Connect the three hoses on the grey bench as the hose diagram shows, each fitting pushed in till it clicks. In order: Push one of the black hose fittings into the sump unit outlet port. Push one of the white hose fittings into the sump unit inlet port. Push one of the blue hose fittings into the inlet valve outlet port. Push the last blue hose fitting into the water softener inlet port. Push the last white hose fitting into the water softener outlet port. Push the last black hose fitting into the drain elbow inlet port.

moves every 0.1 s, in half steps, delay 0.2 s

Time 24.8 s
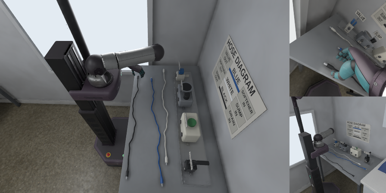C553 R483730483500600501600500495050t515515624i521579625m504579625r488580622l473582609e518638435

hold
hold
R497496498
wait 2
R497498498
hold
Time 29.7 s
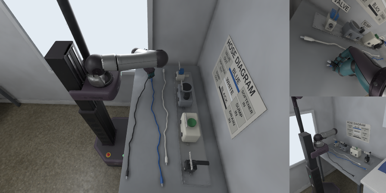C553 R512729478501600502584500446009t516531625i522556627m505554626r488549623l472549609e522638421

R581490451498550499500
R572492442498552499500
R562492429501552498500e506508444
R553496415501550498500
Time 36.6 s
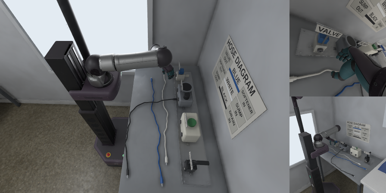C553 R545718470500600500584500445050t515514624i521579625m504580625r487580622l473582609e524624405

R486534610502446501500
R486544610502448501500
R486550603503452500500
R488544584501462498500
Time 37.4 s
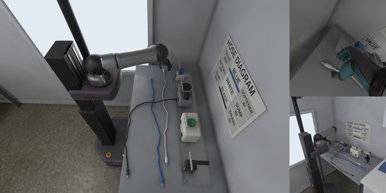C553 R542729500500600500600500492050t515514624i521579625m504580625r487580622l473582609e522631424

hold
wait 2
R497510498t500505500i500495500m500495500r500495500l500496500e500518500
R497522498e499524502
R496538499503500500500t500505500m500495500r500495500l500496500
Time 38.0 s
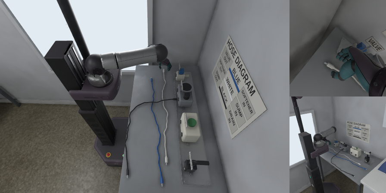C553 R541730502500600501600500494050t515514624i521579625m504580625r487580622l473582609e521632425

R497544500t500504500i500496500m500495500r500495500l500496500
R497546500t500504500i500496500m500495500r500495500l500496500
R498538499i500496500m500495500r500495500l500496500
R500524497t500503500i500496500m500495500r500495500l500496500
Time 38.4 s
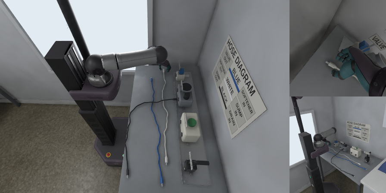C553 R541735502500600502600500494039t515520624i521574625m504574625r487574622l472577609e521636425

R497512498t500503500i500496500m500495500r500495500l500496500
Rt500504500i500496500m500495500r500495500l500496500
Ri500496500m500495500r500495500l500495500
Rt499504500i500496500m500495500r500495500l500495500
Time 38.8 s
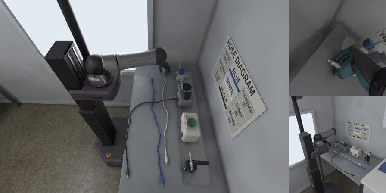C553 R541739502500600502600500494030t515523624i521569625m504567625r487567622l472572609e520639426

Rt500505500i500496500m500495500r500495500l500494500
Rt500502500i500496500m500495500r500495500l500494500
R500502497t500500499i500496500m500495500r500494500l500494500
Ri500496500m500495500r500494500l500494500
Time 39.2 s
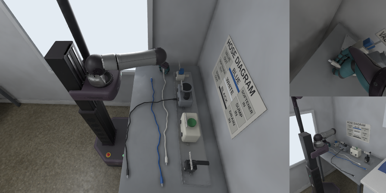C553 R541739502500600502600500494023t515525625i521564625m504561625r487561622l472566610e520639426

Ri500496500m500495500r500494500l500494500
Ri500496500m500495500r500495500l500494500
Rt500500501i500496500m500495500l500495500
Ri500495500m500501500
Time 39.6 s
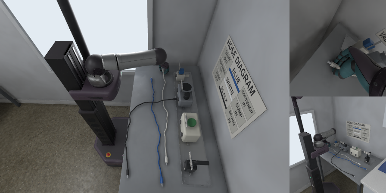C553 R542739502500600502600500494017t515525624i521559625m504555625r487554622l472558610e520639426

Ri500495500m500501500
Ri500495500
Rt500511498i500497498m500497499r500497500l501497500
Rt502525493i499490495m501493497
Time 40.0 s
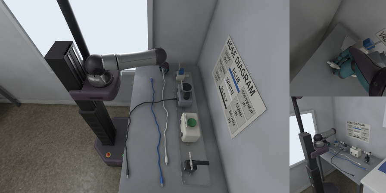C553 R541739502500600502600500494014t515525624i521555626m504554625r487551622l472553610e520639426

Rt504537486i499483492m501490496r500497500l500497500
Rt504539483i499481491m501489495
hold
R498500499t504538483i496480491m500488494r501493497l500499500
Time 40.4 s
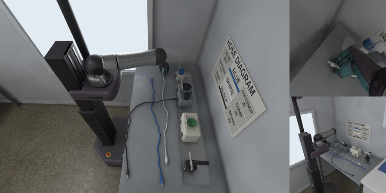C553 R541739502500600502600500494010t515528624i522554625m504552625r487550623l473550610e520639426

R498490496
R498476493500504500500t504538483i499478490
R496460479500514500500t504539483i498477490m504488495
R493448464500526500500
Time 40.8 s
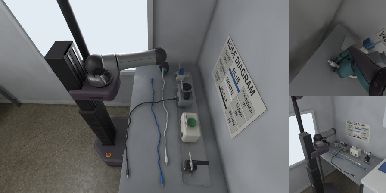C553 R541739502500600502600500494009t516529624i521555626m501551625r487547622l472549610e520638426

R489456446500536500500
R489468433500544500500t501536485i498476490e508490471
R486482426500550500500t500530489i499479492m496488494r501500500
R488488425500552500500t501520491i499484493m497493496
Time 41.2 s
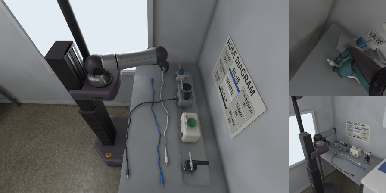C553 R541733498500600502599500484009t519531624i521556627m509553627r488544620l472549610e522634424

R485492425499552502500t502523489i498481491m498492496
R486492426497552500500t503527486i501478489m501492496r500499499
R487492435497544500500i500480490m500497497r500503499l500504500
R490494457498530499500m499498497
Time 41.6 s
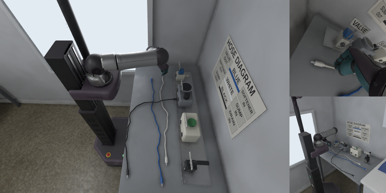C553 R539731487501600502591500458000t516543621i519551626m505543623r489544620l472549610e523634419

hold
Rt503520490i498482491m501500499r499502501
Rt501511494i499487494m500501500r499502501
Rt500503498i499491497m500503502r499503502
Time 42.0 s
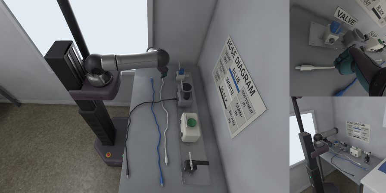C553 R538730479501600501581500441000t516546621i521552626m504543622r489546619l472553610e523635416

R497498500500498500500t499499499i499494498m499504502r500503501l500501500
R499498507500494500500t498490501i500504501m500511503r499511502l499508501
R501498518500488500500t498476503i502522503m499523504r499523502l499517501
R505498536500478500500t498471502i501525501m500530502r500527501l500526500
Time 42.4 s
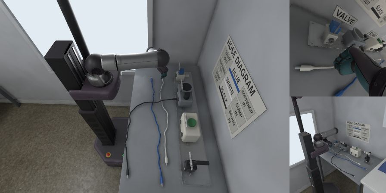C553 R537730479501600501581500441000t516544621i522552626m504545623r488549621l472553610e523635416

R507498553500466500500i499522499m500522500r501518499l501520499
R507498569500458500500t500489500i498512497m500513499r501510499
R508496577500452500500i499506499r500505499l501504499
R508496577500452500500m500502500r500503500
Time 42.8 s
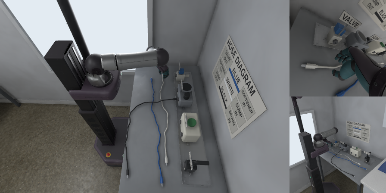C553 R538730483501600501586500449043t514517623i523575627m504574626r487575622l471577610e523634419

R506496570502456501500
R507498553501466498500i499499500e495502516
R503498538501476498500t501501501i499499499
hold
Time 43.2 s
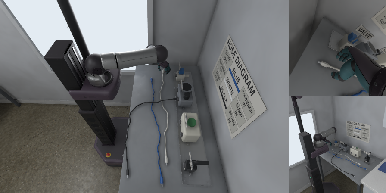C553 R540730495500600501596500472052t514513623i522581626m504579625r488580622l472581609e521633424

hold
hold
hold
R497510498502500501500t500502500i500498500m500498500r500498500l500498500
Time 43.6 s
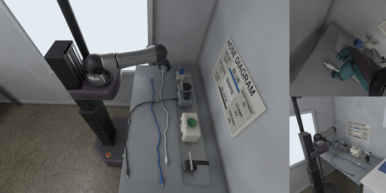C553 R540730500500600501598500482050t515514624i521580625m504579625r488580622l472581609e521633426

R496522499t500505500i500495500m500495500r500495500l500496500
R496536499502498501500l500496500
R496544502t500505500i500495500m500495500r500495500l500496500
R497544500t500504500i500495500m500495500r500495500l500496500
R497538500t500504500i500495500m500495500r500495500l500496500
